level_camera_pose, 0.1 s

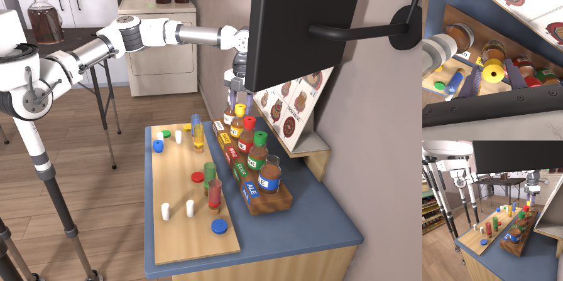R 102 447 864, 0 100 0, 81 0 -59, 46. Base. Camera 606, 0 56 83, 100 -1 0
R525612466500600500581500441046 B500500500

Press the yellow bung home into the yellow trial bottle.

R525612466500600500581500441050
